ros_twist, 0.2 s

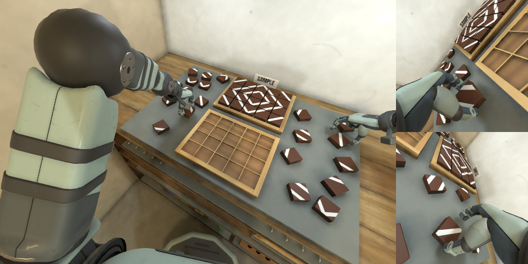R 568 -445 52, -1 0 -100, 86 51 -1, 64, tips 13 1 105, 20 78 106, 5 78 105, -8 34 56. L 593 139 61, 0 0 -100, -94 33 0, 45, tips 13 -8 104, 20 -65 105, 6 -65 105, -9 -35 49. Base. Camera 130 11 521, 61 11 -79, 17 -99 0

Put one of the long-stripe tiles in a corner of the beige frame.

right_twist: {linear: {x: 0.000, y: 0.000, z: 0.000}, angular: {x: 0.00, y: 0.00, z: 0.00}}
right_gripper: {position: 0.065}
right_thumb: {thumb_x: 0.000, thumb_y: 0.000, thumb_z: 0.000}
right_index: {index_x: 0.000, index_y: 0.000, index_z: 0.000}
right_middle: {middle_x: 0.000, middle_y: 0.000, middle_z: 0.000}
right_ring: {ring_x: 0.000, ring_y: 0.000, ring_z: 0.000}
left_twist: {linear: {x: -0.121, y: -0.120, z: 0.073}, angular: {x: -0.07, y: 0.15, z: -0.04}}
left_gripper: {position: 0.030}
left_thumb: {thumb_x: 0.000, thumb_y: 0.000, thumb_z: 0.000}
left_index: {index_x: 0.000, index_y: 0.000, index_z: 0.000}
left_middle: {middle_x: 0.000, middle_y: 0.000, middle_z: 0.000}
left_ring: {ring_x: 0.000, ring_y: -0.004, ring_z: -0.008}
cmd_vel: {linear: {x: 0.000, y: 0.000}, angular: {z: 0.00}}
